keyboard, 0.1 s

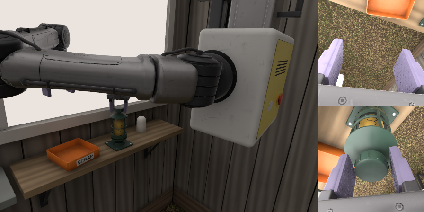R -166 286 870, 0 100 0, 100 0 -1, 49. L -329 163 665, 0 100 0, 59 0 81, 71. Base. Camera 464, 2 29 96, 100 -6 0

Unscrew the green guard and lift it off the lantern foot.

R> e12
